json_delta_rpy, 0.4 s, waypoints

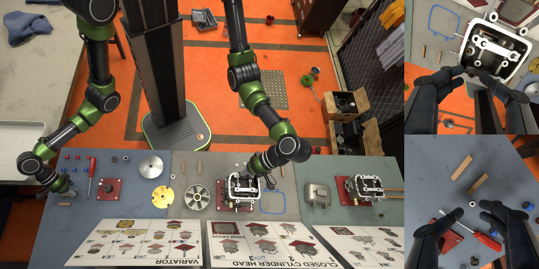R 324 -618 50, 0 0 -100, -94 -33 0, 25, tips 0 -22 145, 12 20 147, -12 20 147. L 658 43 252, 0 0 -100, -24 -97 0, 25, tips 0 22 145, 12 -21 146, -12 -20 146. Base. Camera 740 -253 1080, -34 23 -91, 48 88 4

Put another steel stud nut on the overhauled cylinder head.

{"right": {"position": {"x": -0.6, "y": -0.1, "z": 0.7}, "rotation": {"roll": -0.2, "pitch": -0.1, "yaw": 0.0}, "grip": 0.21, "thumb": {"thumb_x": 0.0, "thumb_y": -0.1, "thumb_z": 0.6}, "index": {"index_x": 0.0, "index_y": 0.3, "index_z": 0.1}, "middle": {"middle_x": 0.0, "middle_y": 0.3, "middle_z": 0.1}}, "left": {"position": {"x": -0.8, "y": 2.7, "z": 22.0}, "thumb": {"thumb_x": 0.0, "thumb_y": -0.1, "thumb_z": 0.0}, "index": {"index_x": 0.0, "index_y": -1.0, "index_z": -0.2}, "middle": {"middle_x": 0.0, "middle_y": -0.3, "middle_z": 0.0}}, "base": {"forward": 0.0, "left": 0.2, "turn_left": 0.0}}
